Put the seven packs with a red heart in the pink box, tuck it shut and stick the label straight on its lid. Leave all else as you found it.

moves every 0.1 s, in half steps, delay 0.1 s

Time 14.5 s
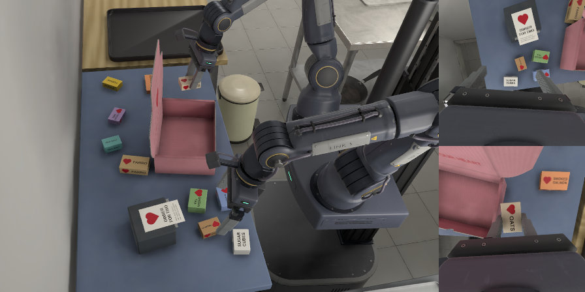C547 R488706505470595489467500594039e568619546 L511691380466594500501500600110e606615389

R494498485500506500500
R489498466500514500500
R481496442500520502500
R476496425500526502500
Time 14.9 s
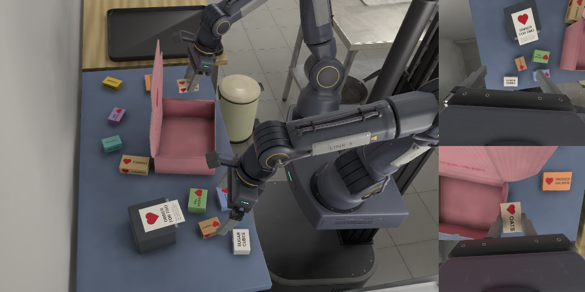C547 R486706500469595492474500596039e566619545 L511691380466594500501500600110e606615389

R471502418500530500500e437516455
R471514420500530500500
R473542441500520500500
R477568466500512502500
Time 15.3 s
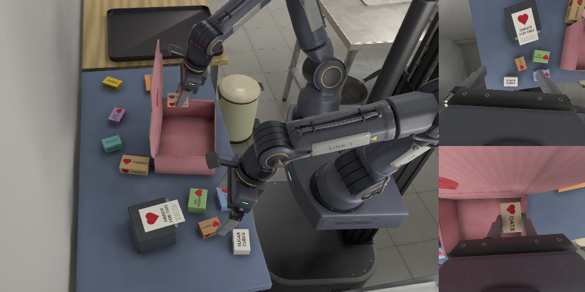C547 R479708483468595498494500600039e553623535 L511691380466594500501500600110e606615389

R484582487
R492580499
R500562502
R502538502498500500508
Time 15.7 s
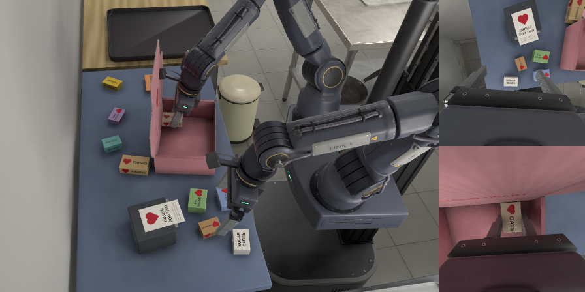C547 R476726481468595500497500600039e542628528 L511691380466594500501500600110e606615389

R502518500
R502504502500500500500
hold
hold
